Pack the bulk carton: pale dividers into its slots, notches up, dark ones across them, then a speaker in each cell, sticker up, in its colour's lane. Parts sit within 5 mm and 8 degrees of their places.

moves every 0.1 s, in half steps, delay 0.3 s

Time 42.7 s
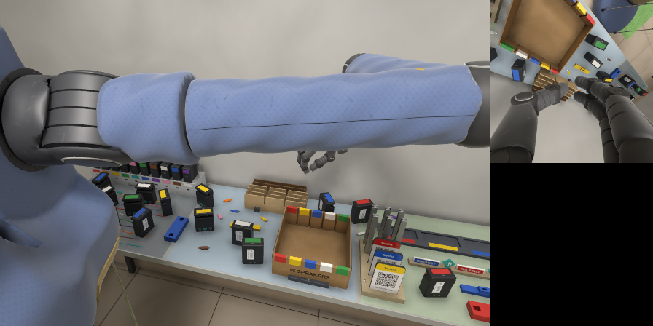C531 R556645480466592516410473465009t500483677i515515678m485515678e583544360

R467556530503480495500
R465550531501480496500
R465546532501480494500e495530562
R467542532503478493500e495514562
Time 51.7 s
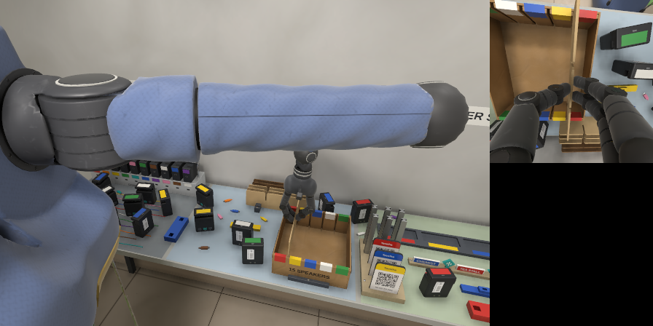C531 R549692472495600501404495527000t500489676i515511678m485510678e582554381

hold
R498522498e500496514
R497546496
R498558498
R499562496
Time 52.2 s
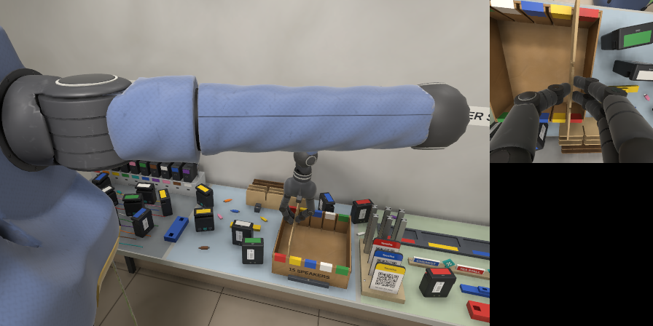C531 R549693472495600501404495527000t500489676i515511678m485510678e582554382

R498548498
R497528496
R497510496
hold
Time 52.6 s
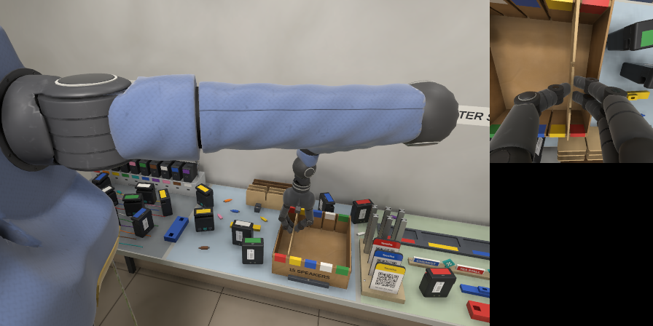C531 R549707472495600501404495527000t500489676i515511678m485510678e581557388

hold
Rt500504499i500497499m500497499
Rt500500499i500499500m500499500
Rt500498500i500501500m500501500
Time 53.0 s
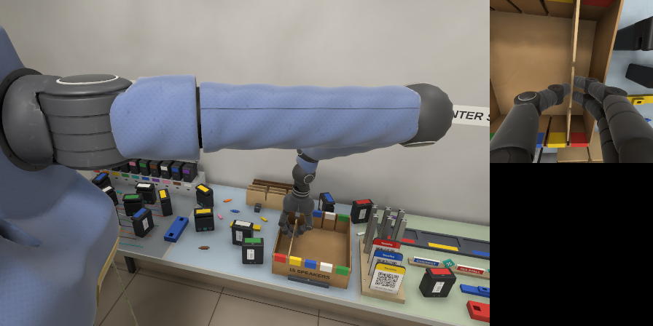C531 R549709472495600501404495527000t500489676i515511678m485510678e581557389

Rt500497500i500503500m500503500
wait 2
Rt500499500i500502500m500502500
Rt500499500
R498486498t500498500
R498466500500498500500t500499501i500501500m500501500
R494440513502488500500t500499501
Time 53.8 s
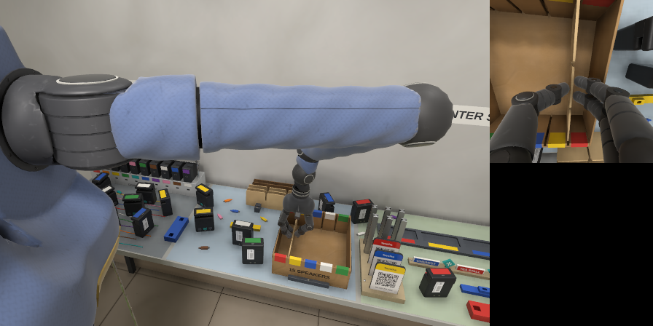C531 R549710472495600501404495527007t500485676i515514678m485514678e581557389

R489420532502474498500
R487420555501458496500
R481438576501442496500e489486565
R479460587499432496500e482488584
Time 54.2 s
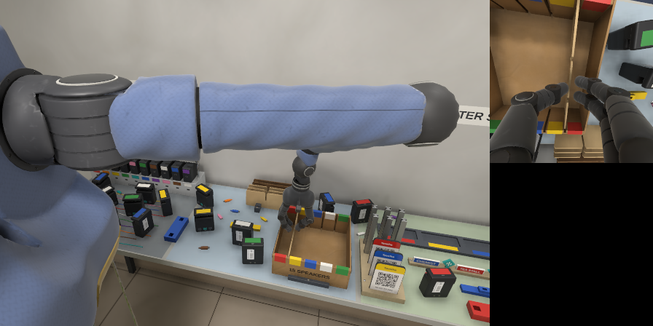C531 R548698475496600502402495517009t500483677i515515678m485515678e581555386

R479478591499430496500e477490591
R479490587502430498500e474492594
R479494587502430498500e469496593
R478496585503430495500e467498589
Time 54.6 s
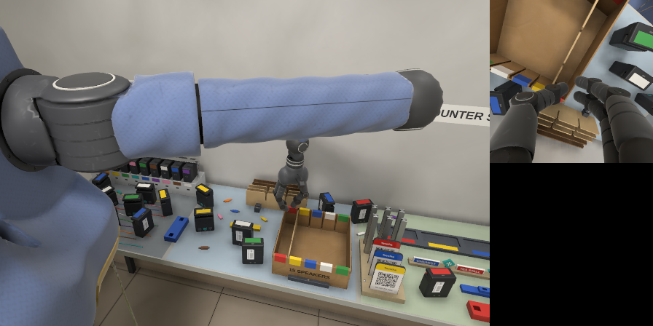C531 R544689494497600501405497470009t500483677i515515678m485515678e578552402

R478496585503432495500e463496592
R478496585502434498500
R478496583502434498500
R481498568501444496500
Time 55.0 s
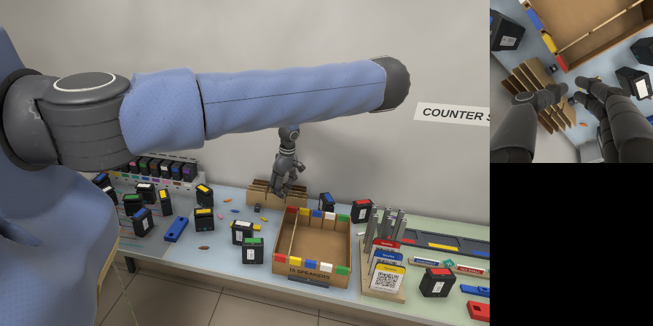C531 R541689513498600500433499426009t500483677i515515678m485515678e571551422

R486496547502460498500
R492496526502476498500
R497494509
hold
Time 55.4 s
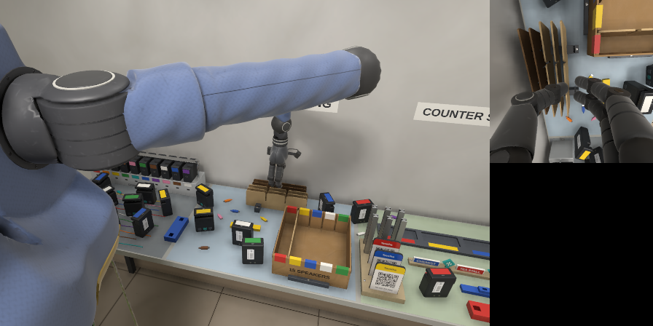C531 R537689529499600499469499405009t500483677i515515678m485515678e563550437

hold
hold
R498520498
R498544498
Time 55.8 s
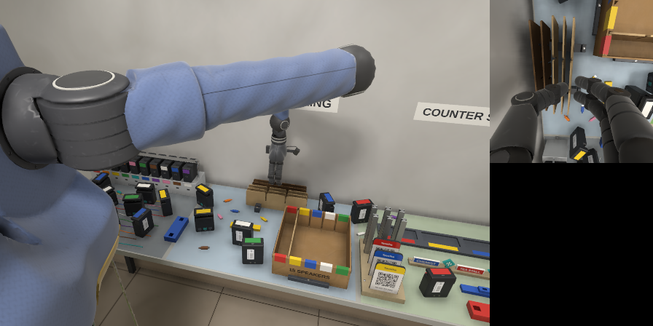C531 R537689530500600500473500404009t500483677i515515678m485515678e562549438

R498564498e484532523
R498568500e482536525
R498556498e485532519
R499534496e490520512
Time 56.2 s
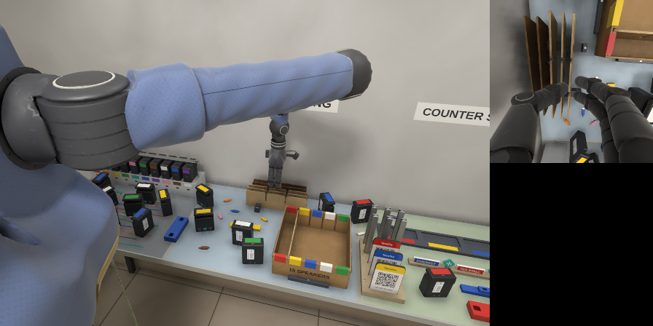C531 R537696530500600500473500404009t500483677i515515678m485515678e561552440

R497522496
R498516498
R498510500t500497500
R500504500t500495501
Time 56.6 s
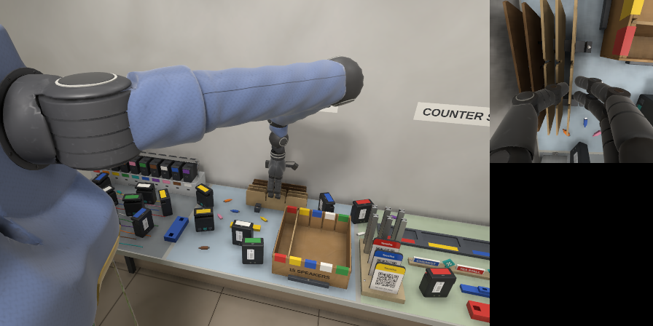C531 R537708530500600500473500404007t500485676i515515678m485515678e559558444

Rt500494502
Rt500493503
Rt500492503
Rt500497503i500496500m500496500
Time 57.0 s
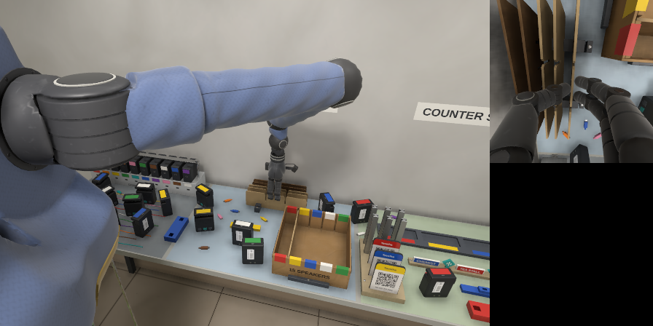C531 R537709530500600500473500404005t500488674i515515678m485515678e558559444

Rt500500502i500495500
Rt500501502m500495500
Rt500497501i500498500m500499500
Rt500500499i500497499m500498499
Rt500504498i500495498m500495498
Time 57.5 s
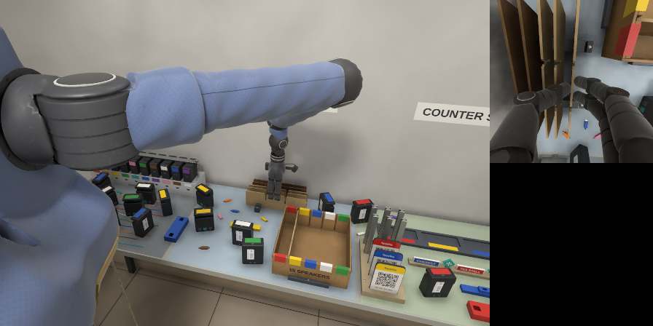C531 R537709530500600501473501404002t500488675i515513678m485513678e558559444

R498496498t500507497i500493497m500493497
R500482498i500493497
R500464498i500493497m500493497
R497444496
R499430494500502500500
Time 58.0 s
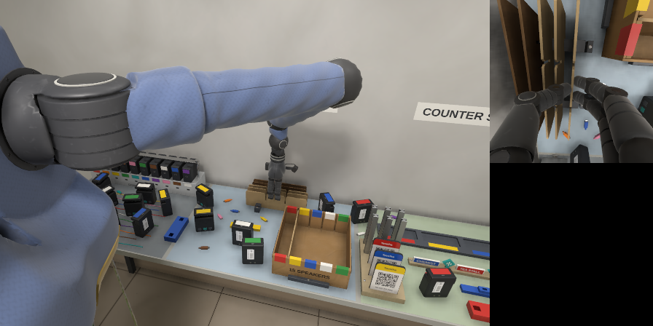C531 R537709530500600500473500404000t500490675i515512678m485512678e558559444

R505414481500512500500
R512400463498526500500
R523414435498546500500e541472430
R531442411498562500500e542484414
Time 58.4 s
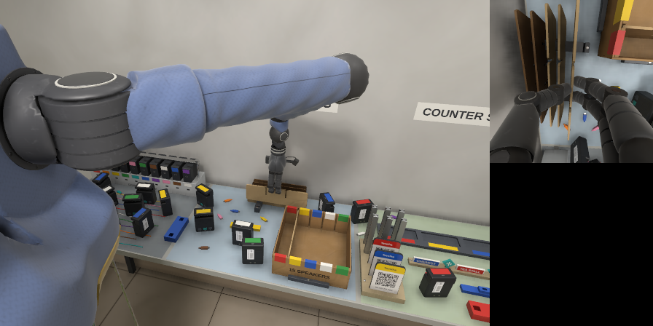C531 R537697530500600500471501404000t500490675i515511678m485511678e563552437

R537472400498570502500e546500405
R537492400498572502500
R537502398498572500500
R537502400498572500500
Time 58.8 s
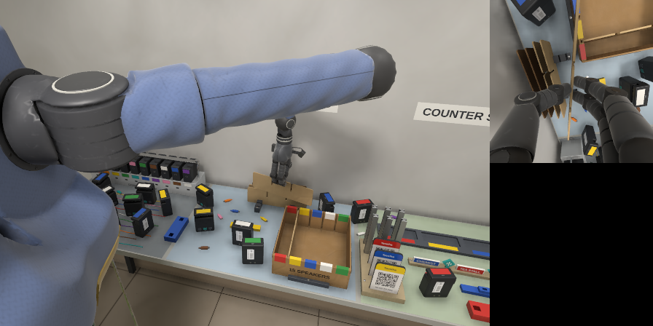C531 R543681515500600501438501422000t500490675i515511678m485511678e573548418

R537500400498572500500
R535500398498572500500
R535502400498570500500
R533500411500564500500
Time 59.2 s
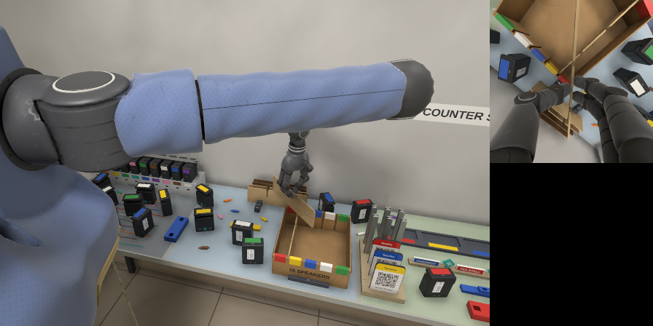C531 R551682496500600501409500459000t500490675i515511678m485511678e578550401

R524500431500550500500
R516500451498536500500
R506498477498518500500
hold
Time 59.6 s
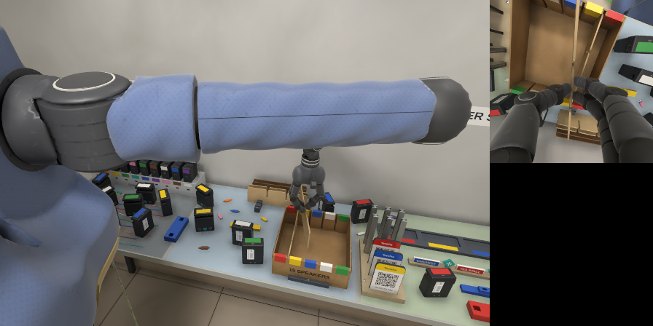C531 R559682473500600500401500515000t500490675i515511678m485511678e583552375

R498496500500500500500
hold
R497498496
R498508498498500502500
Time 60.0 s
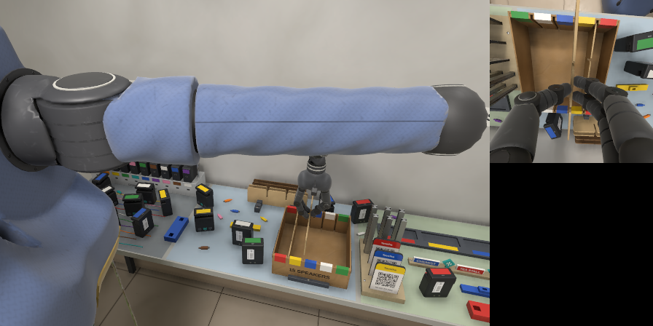C531 R561683468500600500404500527000t500490675i515511678m485511678e583552372

R498518500
R498524502498500502500
R498524500496500501500
R498514502498500500500
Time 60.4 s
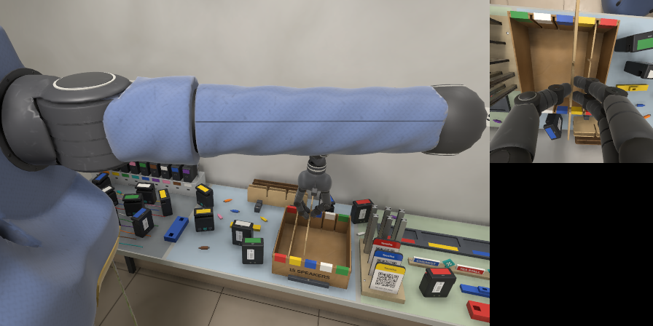C531 R561684468499600499404500527000t500490675i515511678m485511678e583552373

R498506502502500500500
R497510496504500499500
R497518492506500499500
R497514494
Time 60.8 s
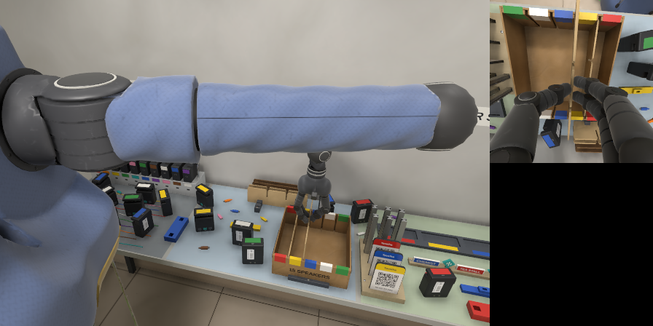C531 R561689469498600498404499527000t500490675i515511678m485511678e583553377

R497502496
hold
hold
R498520498
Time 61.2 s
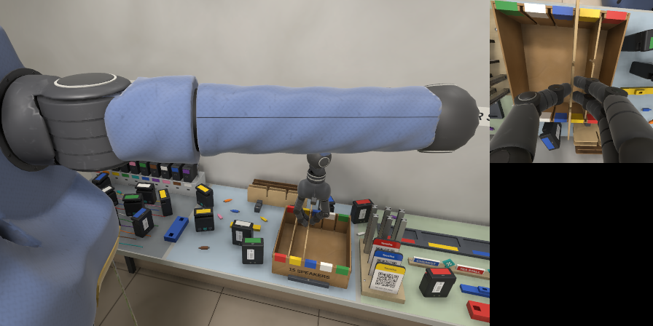C531 R561693469499600500404499527000t500490675i515511678m485511678e583553376

R497546496
R497560496e498506535
R498562498e495508539
R498546498e497506527
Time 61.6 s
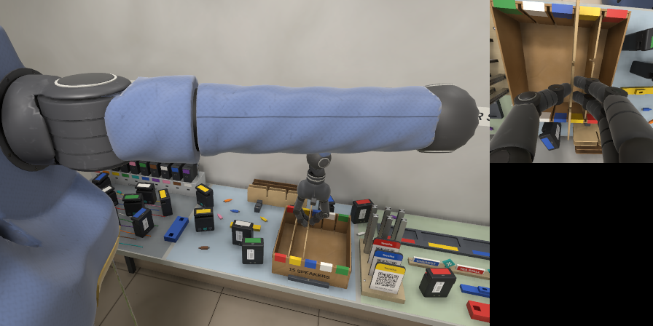C531 R561694469499600500404499527000t500490675i515511678m485511678e583554377

R497530494
hold
R497500496
hold
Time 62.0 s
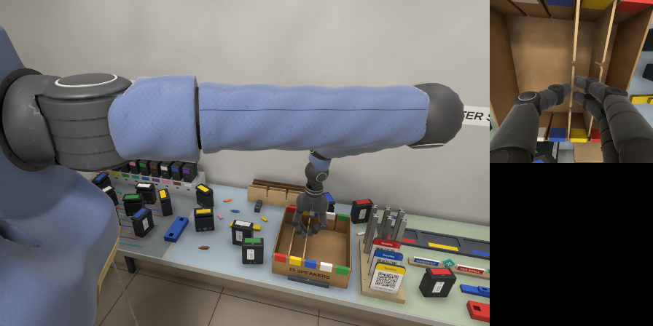C531 R561708469499600500404499527000t500490675i515511678m485511678e582555384

hold
Rt500505498i500495498m500496498
Rt500502499i500498499m500498499
Rt500499500i500501500m500501500
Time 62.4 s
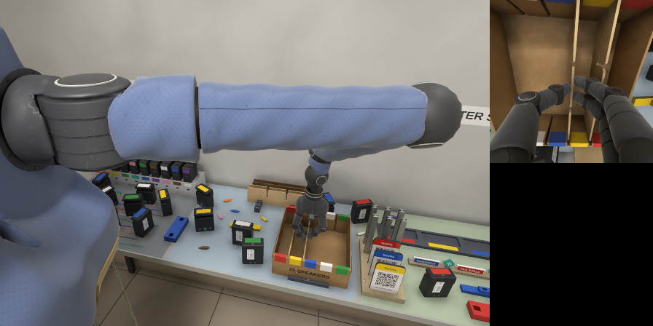C531 R561709468499600501404499527000t500490675i515512678m485512677e582556384

Rt500498500i500502500m500502500
Rt500498500i500502500m500502500
hold
R498492498t500499500
R496474501t500499500i500501500
R495452505500494500500t500498501m500501500
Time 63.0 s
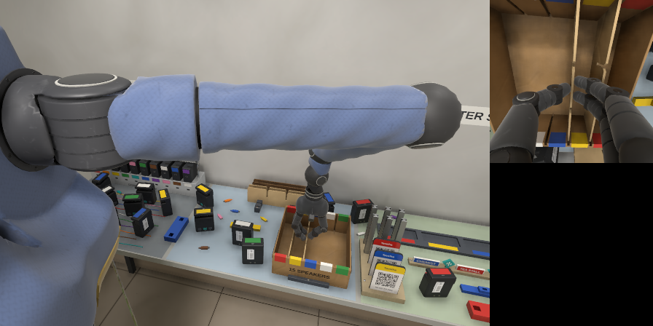C531 R561709468499600500404499527004t500487675i515514678m485514677e582556384

R490430524500482500500t500497501i500501500
R482420548500468498500
R471428576500450498500t500498501
R463450594500436498500e485490590
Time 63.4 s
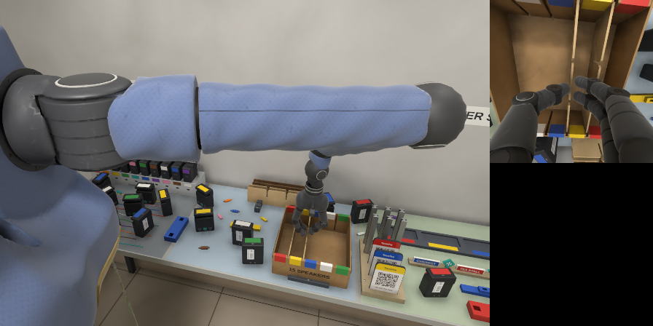C531 R560701471499600501402499521006t500485676i515515678m485514677e582554382

R461470602500430498500e478490607
R463484604500430498500e472488606
R463492602500430500500e467494611
R463494600502432500500e464494610
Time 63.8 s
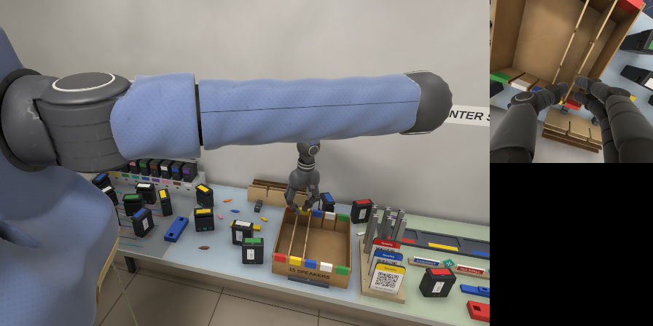C531 R554689490499600500403500477009t500483677i515515678m485515678e579552398

R461496600502430498500
R461496602502430498500
R462496598502434500500
R465496589502438500500e449494592
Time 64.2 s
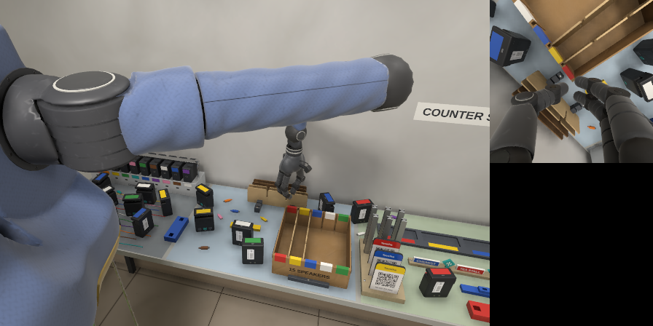C531 R546689513499600500428499431009t500483677i515515678m485515678e571549422

R473496568502450498500
R482496546502466498500
R491496520502484500500
hold
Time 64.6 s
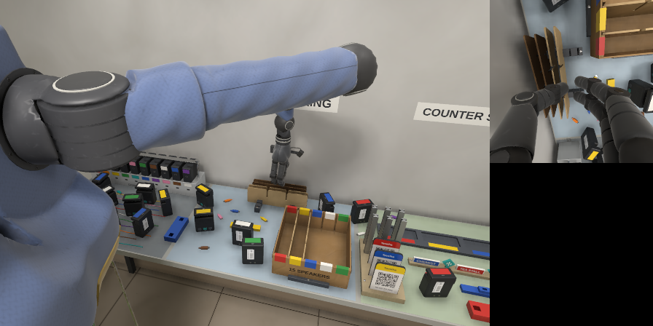C531 R540689532500600499463499407009t500483677i515515678m485515678e563548437

hold
R498496498
hold
hold
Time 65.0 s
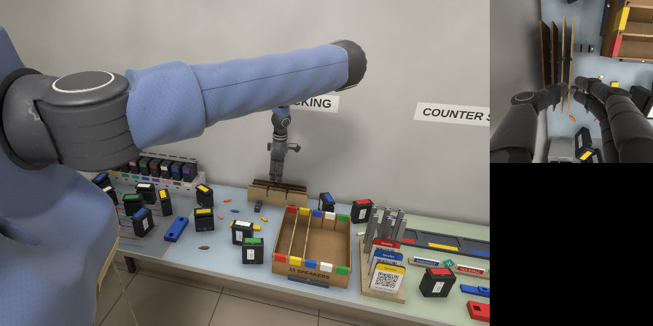C531 R539689536500600500473500404009t500483677i515515678m485515678e559548443

R498518498
R498544498
R498564498
R498570498
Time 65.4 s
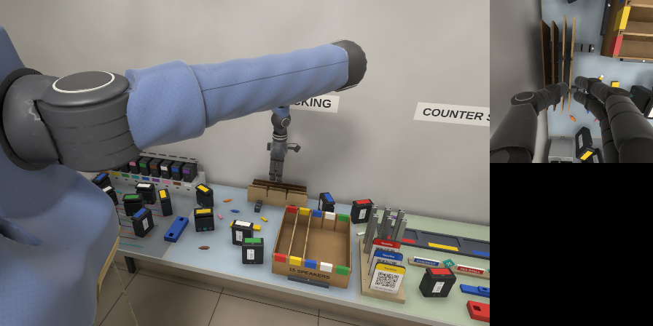C531 R538690537500600500473500404009t500483677i515515678m485515678e559549444

R498556498
R498534498e487522517
R497520496
R497516496
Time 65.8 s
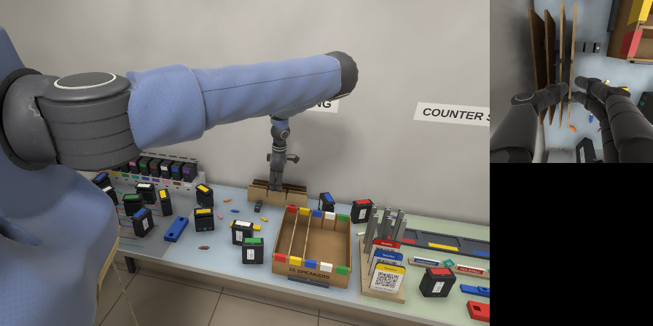C531 R539705537500600499473499404009t500483677i515515678m485515678e556556448

R498512498t500497501
Rt500495501
Rt500493502
Rt500492503m500501501
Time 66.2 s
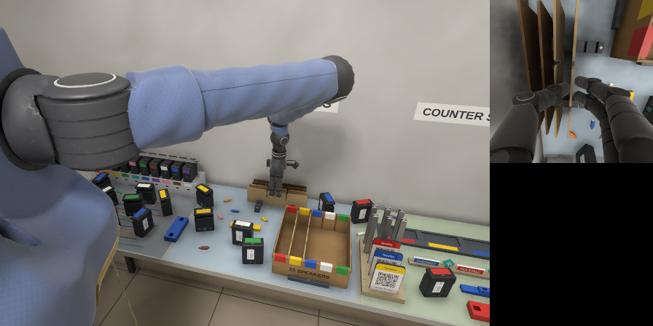C531 R539709536500600500473500404005t500487675i515515678m485515678e555558449

Rt500498503i500496501m500497501
Rt500500502i500496500m500496500
Rt500501502i500495500m500494500
Rt500497501i500499499m500498499
Rt500501500i500496499m500497499
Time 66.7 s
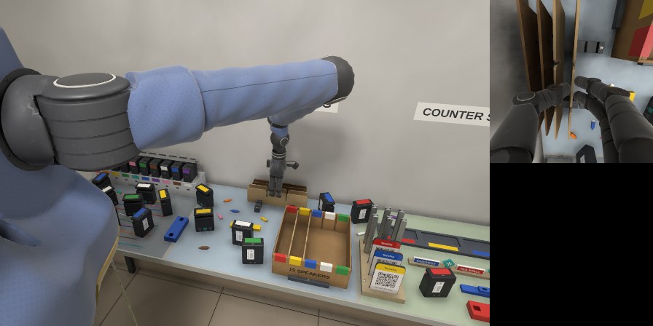C531 R539709536500600500473500404002t500489675i515513679m485513678e555558449

Rt500504498i500493497m500494497
R498496498t500507497i500491497m500492497
R498480498
R498462498
R497442496t500507497
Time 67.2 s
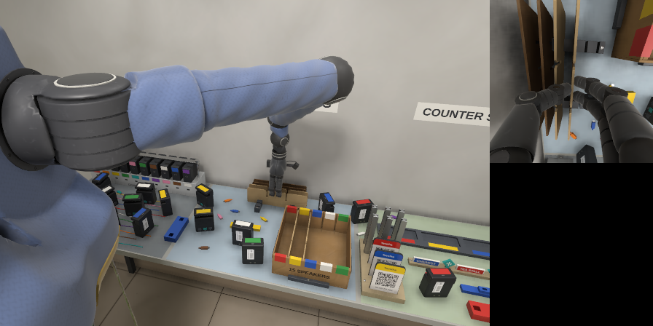C531 R539709536500600500473500404000t500490675i515512678m485512678e555558449

R502430489500504500500
R511414472500518500500e528466465
R523408447500532500500
R537422420498548500500
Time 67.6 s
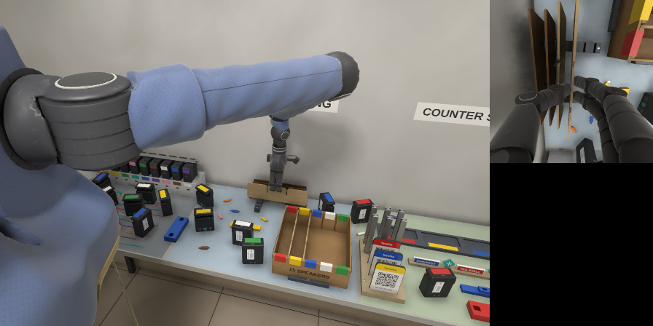C531 R539701536500600500472500404000t500490675i515511678m485512678e557555447

R546446401498560500500
R552470393498568500500e549498398
R553486387498570502500
R551496387498570502500
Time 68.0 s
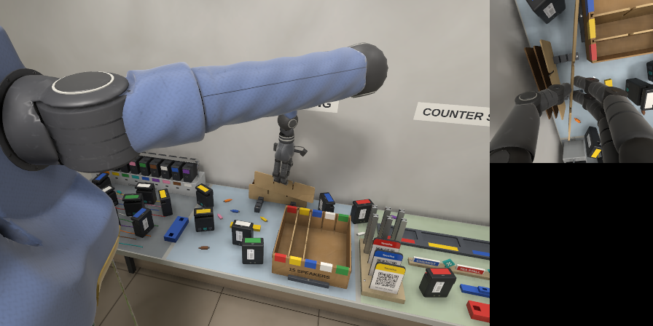C531 R546683520500600501441501419000t500490675i515511678m485512678e570547425

R553500385498572500500
R553500385498572500500
R551502388498570500500
R552502389498568500500
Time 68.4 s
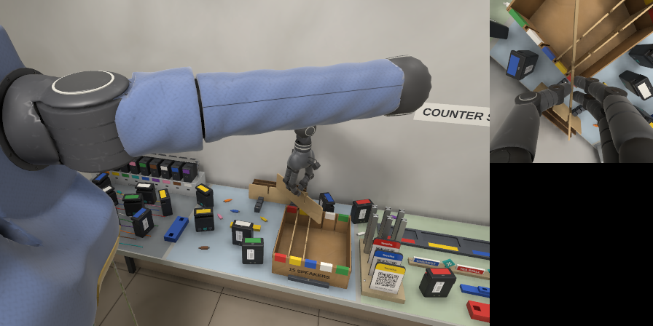C531 R558682496500600501408500461000t500490675i515511678m485512678e579549399

R547500398498564500500
R537500420498550500500
R523500445500534500500
R512498474500516500500
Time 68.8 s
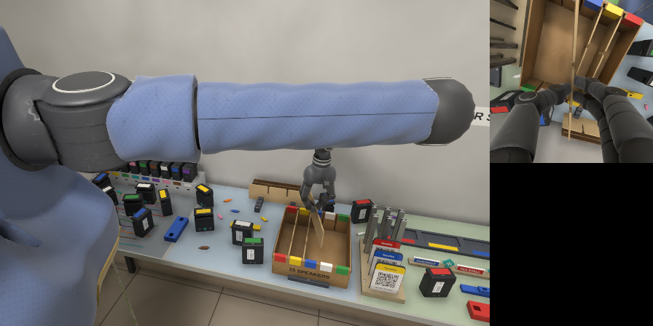C531 R570682472500600500401500512000t500490675i515511678m485512678e583552374

hold
R498496498498500500500
hold
R498498498
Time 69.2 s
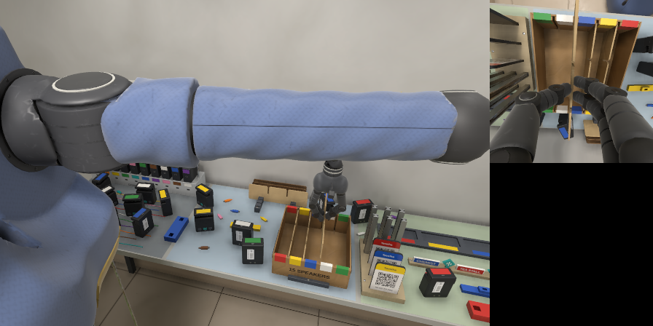C531 R573683465500600500404500527000t500490675i515511678m485512678e583552366

R498506498502502500500
R496516501504502501500
R496524499504502501500
R497524496504500499500
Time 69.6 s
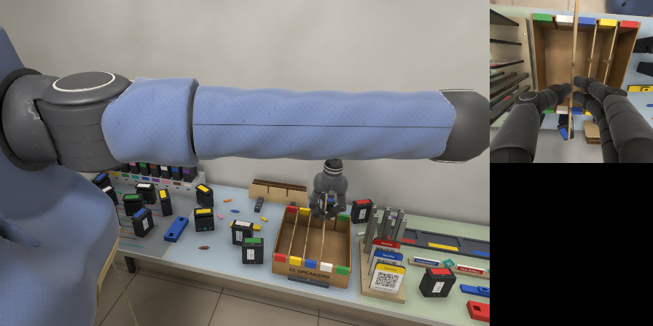C531 R573684465500600500404500528000t500490675i515511678m485512678e583552366

R497514492
R494506491500500500500
R497512496498500500500
R498520502496500501500
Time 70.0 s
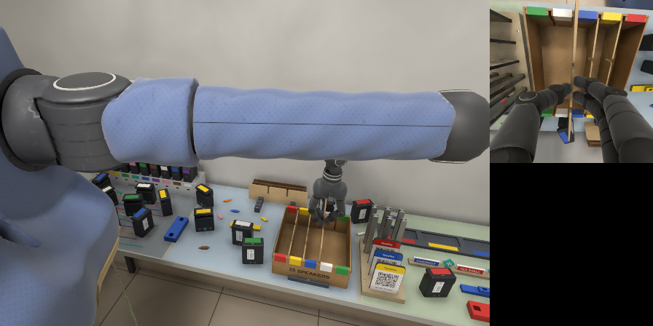C531 R573689465500600502404499528000t500490675i515511678m485512678e583553366

R498514502
R498502500498500500500
hold
R498494498
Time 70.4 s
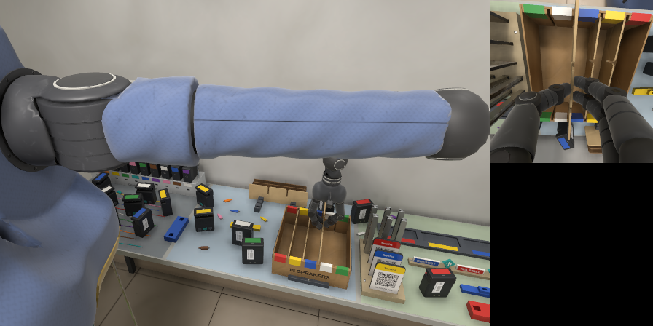C531 R573692465499600500404499528000t500490675i515511678m485512678e583553369

hold
hold
hold
R498496500
